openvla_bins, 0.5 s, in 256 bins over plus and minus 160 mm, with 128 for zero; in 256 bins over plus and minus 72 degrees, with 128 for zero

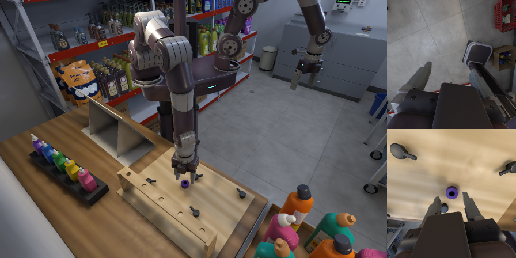R -33 200 865, -1 77 64, -95 -21 23, 54. L 513 -207 994, -1 77 64, -93 22 -29, 94. Base. Camera 762, 1 -77 -64

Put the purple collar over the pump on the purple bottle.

127 137 135 128 128 128 147 128 128 128 128 128 128 255 128 128 128
